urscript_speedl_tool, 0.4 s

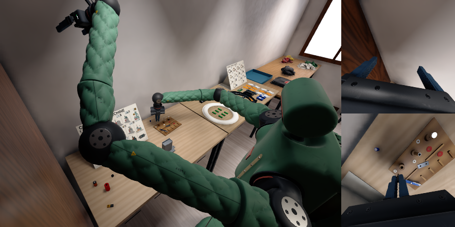R -56 862 1047, 0 100 0, 98 0 20, 6. L -406 160 765, -85 46 24, 38 24 89, 110. Base. Camera 950, 4 60 80, 100 -6 0

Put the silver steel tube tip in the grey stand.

speedl(in_tool([-0.212, -0.103, -0.031, 0.00, 0.00, 0.59]), a=5) # right
rq_move(255) # right
speedl(in_tool([-0.001, -0.002, 0.005, 0.00, 0.00, 0.00]), a=5) # left
rq_move(0) # left
set_base([0.000, 0.000, 0.000])
